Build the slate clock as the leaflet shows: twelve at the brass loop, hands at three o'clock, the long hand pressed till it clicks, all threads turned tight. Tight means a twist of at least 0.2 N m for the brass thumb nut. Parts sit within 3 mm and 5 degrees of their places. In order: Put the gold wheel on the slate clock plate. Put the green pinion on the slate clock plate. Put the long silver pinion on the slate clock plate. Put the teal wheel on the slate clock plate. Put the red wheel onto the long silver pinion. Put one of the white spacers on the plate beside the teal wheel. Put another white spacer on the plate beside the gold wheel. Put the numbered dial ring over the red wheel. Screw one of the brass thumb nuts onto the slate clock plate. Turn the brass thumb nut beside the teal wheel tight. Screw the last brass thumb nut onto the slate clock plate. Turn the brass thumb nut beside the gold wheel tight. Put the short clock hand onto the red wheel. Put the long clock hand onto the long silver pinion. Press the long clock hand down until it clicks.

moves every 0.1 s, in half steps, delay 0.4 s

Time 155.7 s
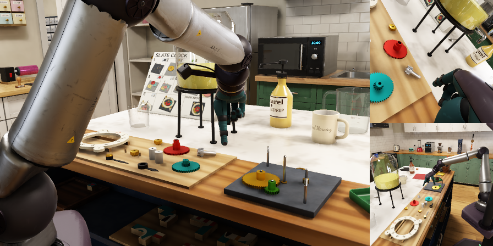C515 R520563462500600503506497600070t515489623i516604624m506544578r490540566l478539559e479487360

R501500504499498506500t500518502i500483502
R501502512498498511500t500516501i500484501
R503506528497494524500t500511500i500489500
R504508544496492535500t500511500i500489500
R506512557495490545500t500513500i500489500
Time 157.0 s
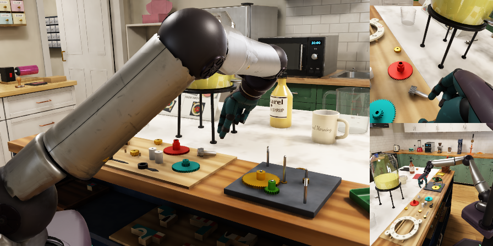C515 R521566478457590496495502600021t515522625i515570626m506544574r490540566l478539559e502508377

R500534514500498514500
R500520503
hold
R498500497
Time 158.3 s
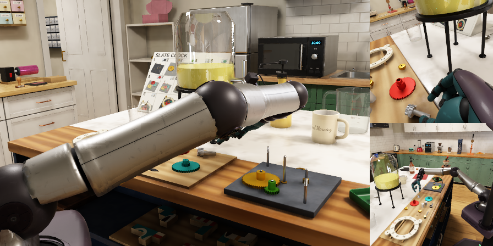C515 R520576491428568491487500599016t515525625i516568626m506544574r490540566l478539559e511534398

R478522496
R482514496
R488508497
hold
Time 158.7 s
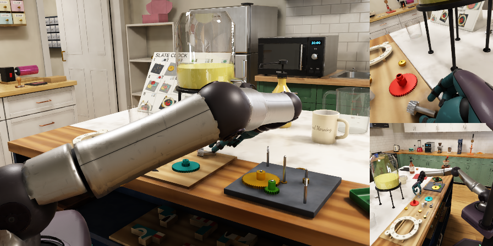C515 R516582491427567492489500599016t515525625i516568626m506544574r490540566l478539559e512534395

hold
hold
Rt500506500i500494500
hold
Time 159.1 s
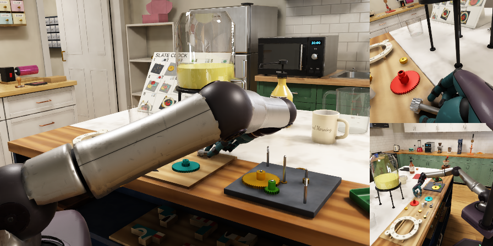C515 R513585491427567493490500599016t515525625i516568626m506544574r490540566l478539559e513534393

Rt500506500i500493500
R499498498t499505500i500493500
Rt500505500i501493500
Rt500505500i501493500
Rt500502499i500496499
Rt500506498i501492497
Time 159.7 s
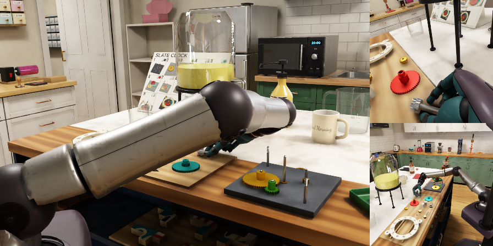C515 R513585491427567493490500599007t515531625i516562626m506544574r490540566l478539559e513534393

Rt501512496i502488495m500500497r500500497l500500497
Rt502516494i503486494l501500497
Ri502487495m500500497r500500497
R498488497t501516495m500500497r500500497l501501498
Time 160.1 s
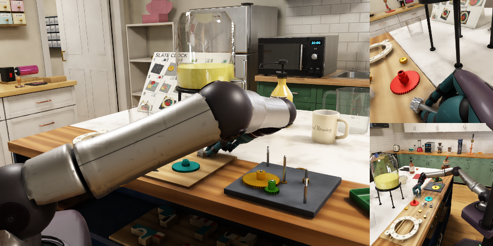C515 R514585491427567493490500599001t515534625i516557627m506544574r490540566l478539559e513534393

R498474497t501515495i502486495m500500497l501501498
R498456497499500496500m500500497r500500497l500500498
R498444497500500490500t501507498i502491497m500500497r500500497l500500498
R495448496502500479500t501506498m500500497l500500498
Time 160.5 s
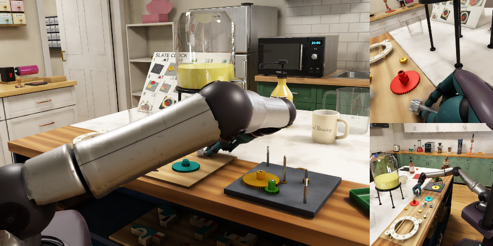C515 R513585491427567493490500599000t515535624i517555625m506544571r490540563l479539557e513534393

R492460496504500468500t500498502i499501501m500500507r500500507l500499506
R491476494506500454500t500500502
R488484494506500444500t500502501
R487488492506500439500t501501500i500498500e457416467
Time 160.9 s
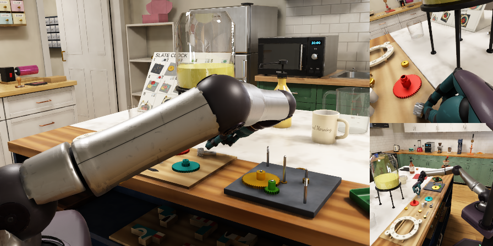C515 R513579491428569493490500599000t515542622i517550624m506544567r490540560l479540554e512530392

R487490492504500440500t501507497i501491497m500500499r500500499l500500499e453422469
R491494494504500460500t501505498i501493498m500500497r500500497l501500497e467450482
R493496497502500479500
Rt501504499m500500497r500500497l501500497
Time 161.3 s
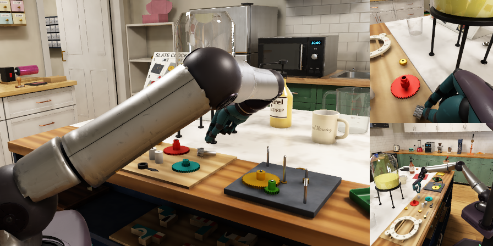C515 R513575491447584495490500599000t514540625i516553626m506544574r490540566l479539560e507518388

Rm500500497r500500497l500501498
R498498497i501496499r500501498
Rl500501499
hold
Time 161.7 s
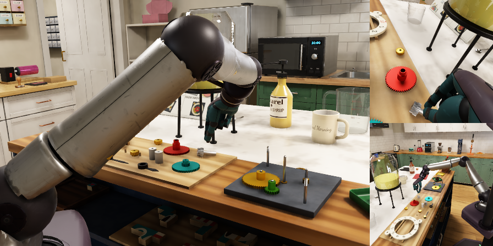C515 R512574490470595497490500599000t514540624i517551626m506544572r490540564l479539557e500507384

R499500498500500503500t501499499i500502500m500500501l500500501
R502500499500500507500t500487500i498518502m500500503r500500502l500499502
R504504499499500516500t500479500i498524501m500500505r500498503l500499504
R504506499499500523500t500481500i498523500r500498503
R504508499497500527500i499514498r500500502
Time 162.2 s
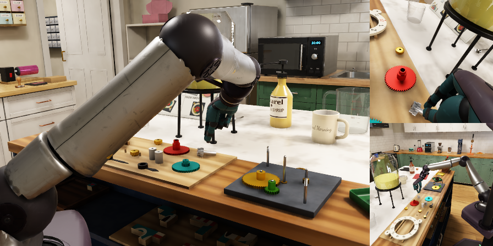C515 R512574490471596497490500599000t514540624i517551625m506544569r490541561l479540555e500507384

R506508501498502528500i499506498m500500501
R506508501498502528500r500501501
R506510501498502528500t500500501i500499499
R506510501498500528500t500501500
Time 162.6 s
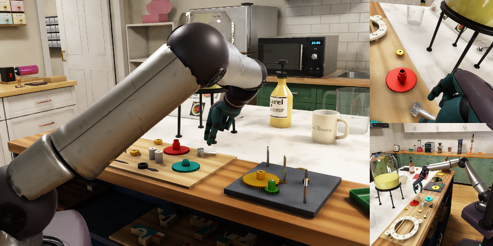C515 R513575490462593496490500599023t515520624i515573627m506544574r490539564l478539559e502510385

R506510498498500528500
R506510498498500528500
R504510499498500528500
R504510499497500527500
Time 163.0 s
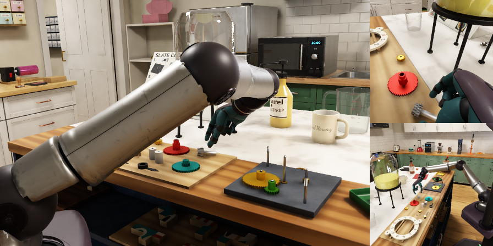C515 R513577491447585495491500600027t515518625i515576625m506544574r490540565l479539559e507517388

R504508499499500526500
R504506499498500521500
hold
R499502498499500508500
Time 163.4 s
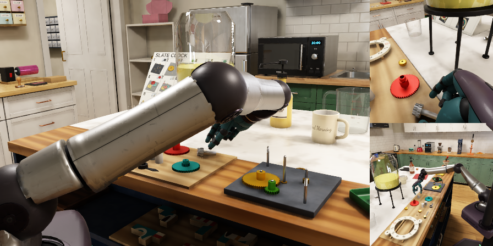C515 R514578491433574494491500600026t515519624i515575625m506544574r490540565l479539559e510525390

hold
hold
R499498498
hold
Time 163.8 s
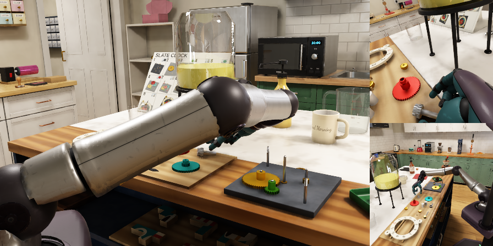C515 R515579491426566493491500600026t515519624i515575625m506544574r490540565l479539559e512532393

hold
R492506499t500502500i500498500
R483512497t501507499i501494499m500500498r500500499l500500499
R478520496t500502500i500498500m499500500r499500500l501500500
R475520496t500498501i500501501m500500501r500500501
R477518495m500500501r500500501l500500501
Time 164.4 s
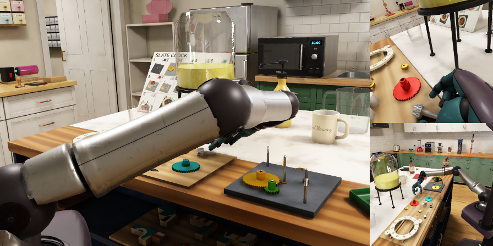C515 R514579491425565493491500600026t515519624i515575625m506544574r490540565l479539559e512533393

R479514495t500498500
R488508497
hold
hold
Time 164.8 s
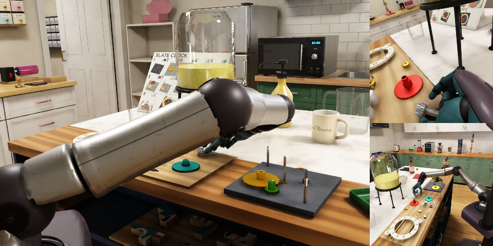C515 R511582491425565493491500600022t515521624i515573625m506544574r490540565l479539559e513532392

hold
Rt500512500i500487500
hold
Rt500511500i501485499
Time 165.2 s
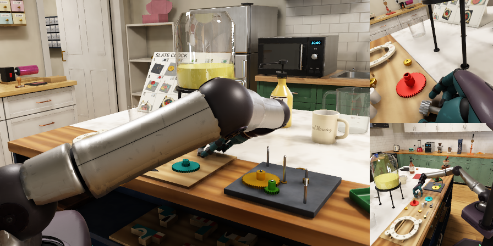C515 R509584491425565493491500600025t515519624i515574626m506544574r490540566l478539560e513532391

Rt500509500
Rt500502499i500495498
Rt501507497i501492497m500500497r500500498l501500498
R498494497t501508497i501491497r500500497
R498484497t501511497i501491498m500500497l501500497
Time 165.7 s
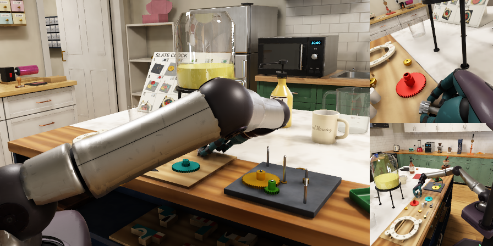C515 R509584491425565493491500600010t515529625i515563626m506544574r490540566l478539560e513532391

R498468497500500497500m500500497r500500497
R498452497m500500497r500500497l501500497
R498446497500500490500
R498454497502500479500t502509498m500500497r500500497l500500498
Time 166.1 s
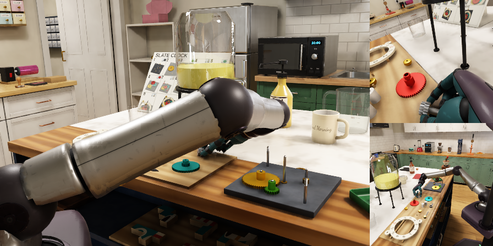C515 R509584491425565493491500600010t515528624i515561625m506544572r490540564l479539558e513532391

R497466495504498465500m500500497l500500498
R494480495505498452500m500500497r500501497l500500498
R493488493505500445500
R491492491505500442500m500500497l500501498
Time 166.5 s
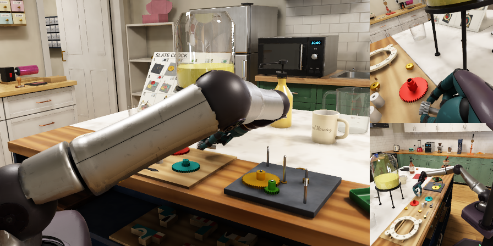C515 R509578491426567493491500600009t514529624i515561626m506544569r491540561l480539555e511528390

R491494491506500439500r499501499
R491496491506500439500
R493496493506500439500
R493496493506500439500m500501499r500501499l500501499
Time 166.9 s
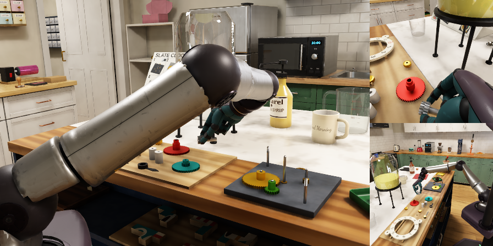C515 R509575491445583495490500600010t515528624i515561626m507544566r491541558l479539553e506516387

R490496493506500439500
R490498493506500439500
R490500493506500439500
R491502491506500439500
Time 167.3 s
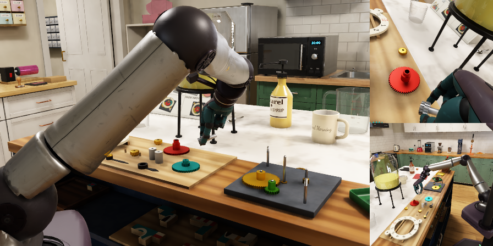C515 R509575490477597498491500600010t515528624i515561626m507544563r490541557l479540551e497503383

R490502493506500439500
R493502493505500442500
R491500494504500448500
R494498495504500460500
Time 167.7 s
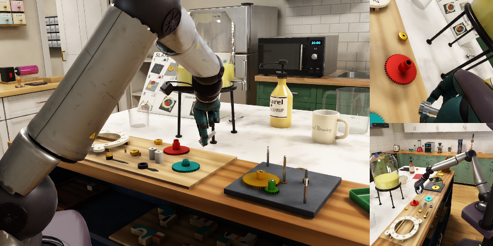C515 R509575489513599501491500600010t515528624i515561626m507545562r490542556l478541551e483491383

R495496496505498472500
R499498496503500480500
R499500496502500482500
R497502495500500483500
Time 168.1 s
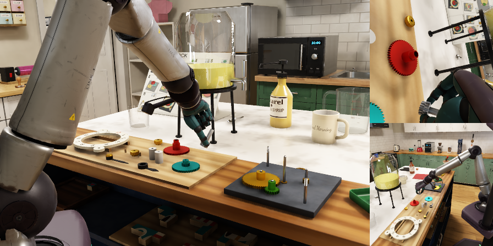C515 R510576488546589503491501600010t515528624i515561626m507545562r490542556l478541551e464482389

R497502495500500483500
R498502494501500484500
R498504494502500482500
R497500495502500479500e386528567
